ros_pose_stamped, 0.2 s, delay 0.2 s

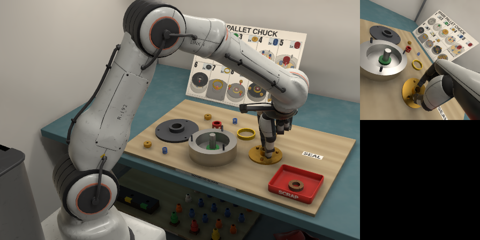R 617 -184 39, 0 0 -100, 84 55 0, 10, tips 21 44 176, 22 89 177, 10 62 92, -14 58 82, -31 58 74. Base. Camera -450 -595 776, 72 49 -49, 53 -85 -6
pose: {position: {x: 0.6170, y: -0.1843, z: 0.0390}, orientation: {x: -0.475, y: -0.880, z: 0.000, w: 0.001}}
gripper: {position: 0.0103}
thumb: {thumb_x: 0.0214, thumb_y: 0.0438, thumb_z: 0.1762}
index: {index_x: 0.0221, index_y: 0.0894, index_z: 0.1773}
middle: {middle_x: 0.0095, middle_y: 0.0616, middle_z: 0.0920}
ring: {ring_x: -0.0137, ring_y: 0.0579, ring_z: 0.0823}
little: {little_x: -0.0305, little_y: 0.0583, little_z: 0.0744}
base: {forward: 0.0000, left: 0.0000, turn_left: 0.000}

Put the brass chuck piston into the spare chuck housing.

pose: {position: {x: 0.6174, y: -0.1842, z: 0.0483}, orientation: {x: -0.475, y: -0.880, z: 0.000, w: 0.001}}
gripper: {position: 0.0000}
thumb: {thumb_x: 0.0230, thumb_y: 0.0603, thumb_z: 0.1714}
index: {index_x: 0.0247, index_y: 0.0754, index_z: 0.1734}
middle: {middle_x: 0.0096, middle_y: 0.0641, middle_z: 0.0891}
ring: {ring_x: -0.0143, ring_y: 0.0614, ring_z: 0.0795}
little: {little_x: -0.0305, little_y: 0.0593, little_z: 0.0724}
